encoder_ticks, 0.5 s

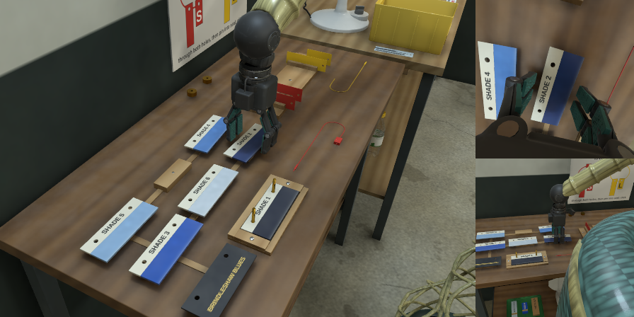R joints 119 17 50 109 -69 -55 -11, 661 30 31, 0 0 -100, -100 7 0, 74. Torso joints 556. Camera 340 752 580, 35 -71 -61, -89 -46 3
3401,2241,2620,3283,1265,1420,1920,74,556

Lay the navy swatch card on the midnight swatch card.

3404,2248,2631,3284,1268,1407,1919,44,557
